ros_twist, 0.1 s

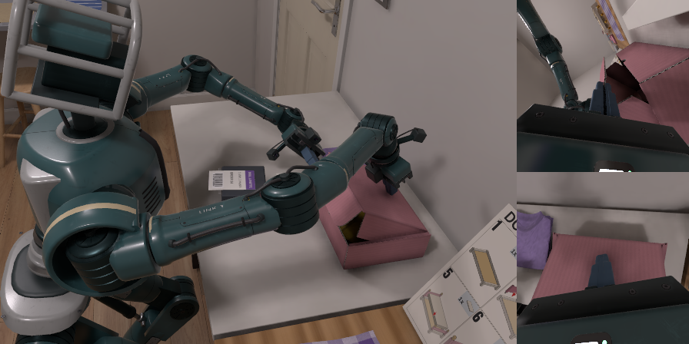R 674 -23 117, 40 12 -91, 31 -95 1, 0. L 519 76 128, 1 -100 1, 73 0 -69, 2. Base. Camera 154 -796 830, 20 77 -61, 97 -22 3

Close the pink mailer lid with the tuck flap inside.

right_twist: {linear: {x: 0.005, y: 0.002, z: -0.003}, angular: {x: 0.00, y: 0.00, z: 0.00}}
right_gripper: {position: 0.000}
left_twist: {linear: {x: 0.016, y: 0.005, z: -0.023}, angular: {x: 0.01, y: -0.46, z: 0.01}}
left_gripper: {position: 0.000}
cmd_vel: {linear: {x: 0.000, y: 0.000}, angular: {z: 0.00}}
